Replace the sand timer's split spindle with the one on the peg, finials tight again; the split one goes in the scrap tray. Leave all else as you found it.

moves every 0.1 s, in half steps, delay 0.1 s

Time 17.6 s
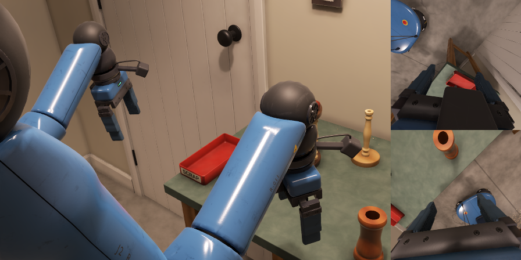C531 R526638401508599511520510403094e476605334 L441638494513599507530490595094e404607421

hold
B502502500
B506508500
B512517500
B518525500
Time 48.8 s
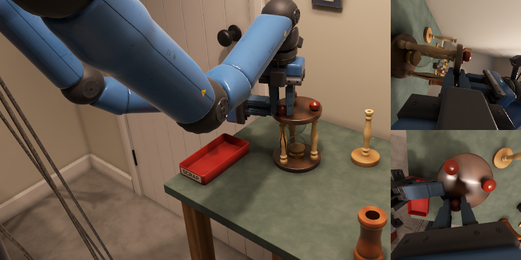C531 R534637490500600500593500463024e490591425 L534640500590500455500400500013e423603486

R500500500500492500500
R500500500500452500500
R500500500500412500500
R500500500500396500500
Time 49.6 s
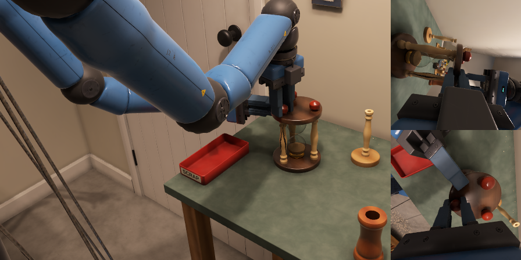C531 R534637490500600500576500565024e490591425 L534640500590500456500400500013e423603486

R502500499502392499500
R502500499502392499500
R503500500500392500500
R501500502500392500500
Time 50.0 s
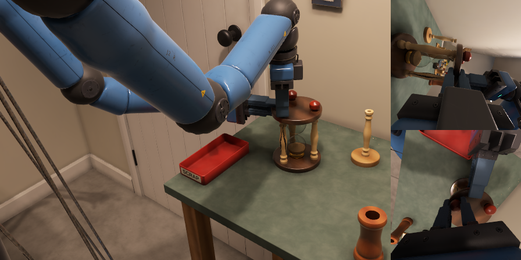C531 R534637490500600500503500600024e489591424 L534640500590500456500400500013e423603486

R501500502500392500500
R501500502502392499500
R501500502502392499500
R501500502500392500500
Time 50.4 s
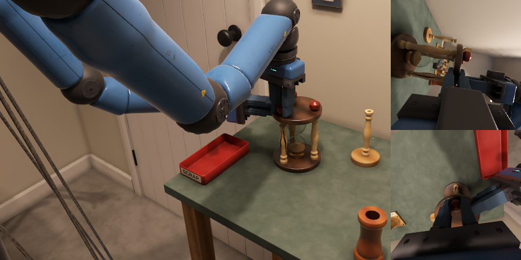C531 R534637490500600500428500570024e489591424 L534640500590500456500400500013e423603486

R501500502500392500500
R501500502502392499500
R501500502502392499500
R501500502500392500500
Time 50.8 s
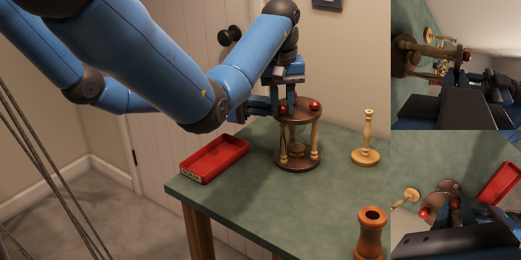C531 R534637490500600500400500494024e489591424 L534640500590500456500400500013e423603486

R501500502500392500500
R500500500500392500500
R498500501502392499500
R498500501500392500500
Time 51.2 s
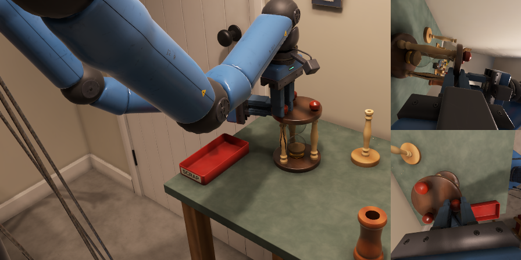C531 R534637490500600500437500422024e490591425 L534640500590500456500400500013e423603486

R498500501500392500500
R500500500500392500500
R500500500500390500500
R500500500500390500500
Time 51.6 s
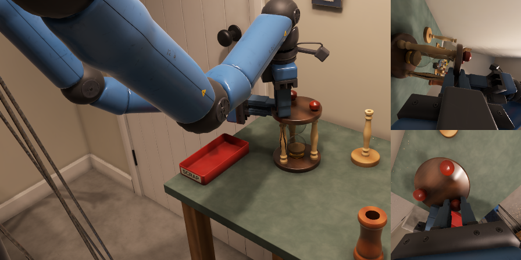C531 R534637490500600500515500401024e490591425 L534640500590500455500400500013e423603486

R500498500500400500500
R500496500500438500500
R500492500
hold
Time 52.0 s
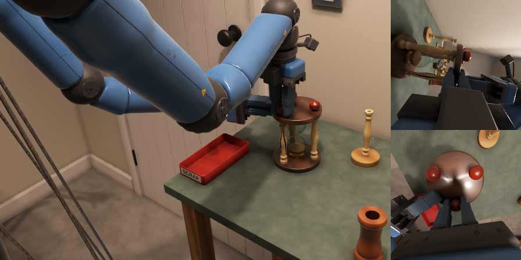C531 R534637490500600500568500426024e490591425 L534640500590500455500400500013e423603486

hold
hold
R500484500
R499470498503502500500
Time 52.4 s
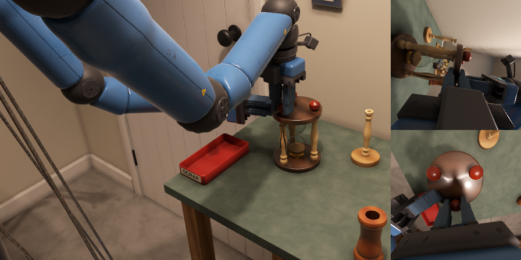C531 R534636490500600500568500426024e490591425 L534640500590500455500400500013e423603486

R496472485506510498500
R494480472509520496500
R492488466514528495500
R490496463515530494500
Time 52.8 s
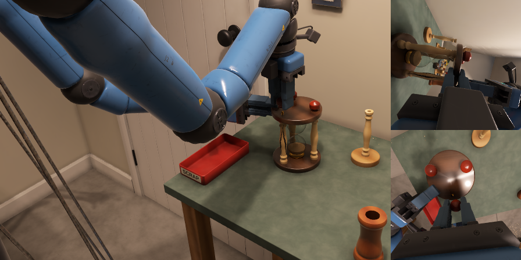C531 R533630486503600506559503420024e488594421 L534640500589500455500400500013e423603486

R491502462515532494500
R493504463515532494500
R495508469515532494500
R494516472514532495500
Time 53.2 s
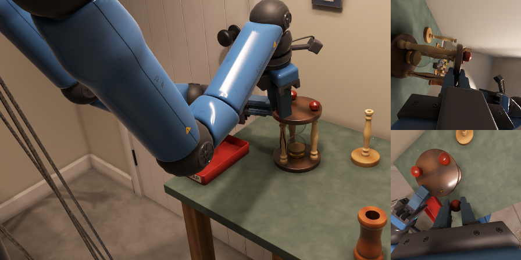C531 R532631477510598517538512408024e481602410 L534640500589500455500400500013e423603486

R494530472506532498500
R494544472498534504500
R493558480493534510500
R496566488492534513500
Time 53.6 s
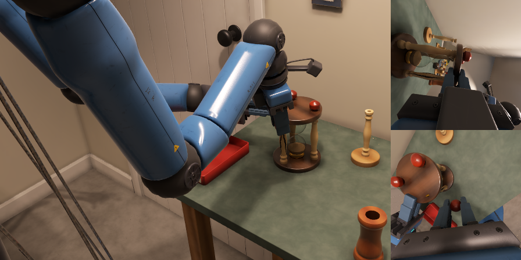C531 R530638471514598516513514402024e476606402 L534640500590500455500400500013e423603486

R496572491493534510500
R496572491493532510500
R496572491493532510500
R496570491494534512500
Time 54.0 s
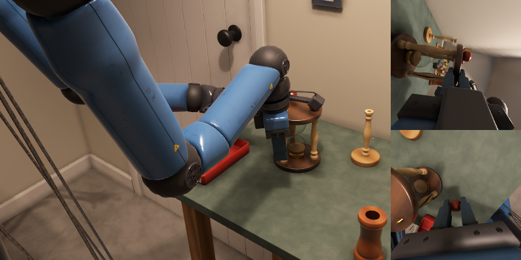C531 R529655469508599507486508401024e476605402 L534640500590500455500400500013e423603486

R496568491494532512500
R497562492493528510500
R496550495495520506500
R498538497498512501500
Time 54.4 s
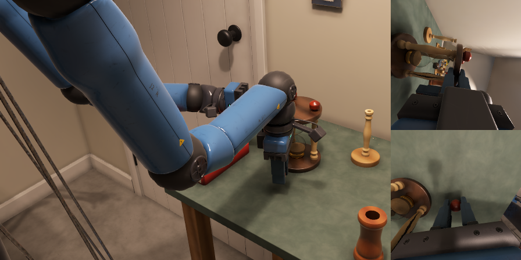C531 R529670468501600501464501407024e478604404 L534640500590500455500400500013e423603486

R499530498
R499524498501500502516
R500512500
R500504500500500500500
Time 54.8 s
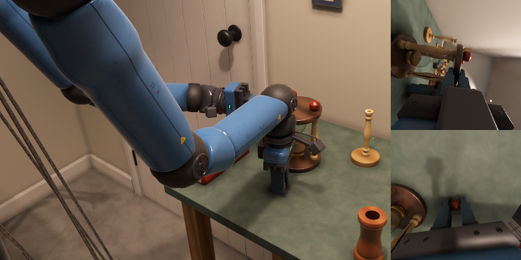C531 R528676467500600501460500408026e479604405 L534640500590500455500400500013e423603486

hold
hold
hold
R500486500502504499500
R501472502504510499500
